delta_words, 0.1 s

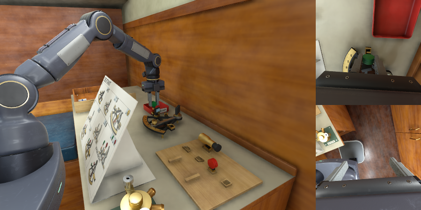R -58 11 -39, 0 100 0, 19 0 -98, 110. L -31 314 882, -1 100 -1, 89 1 45, 29. Base. Camera 406, -1 34 94, 100 3 0

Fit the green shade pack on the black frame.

R right 0 L left 1 down 11 tipaway 0 close 28 B500500500
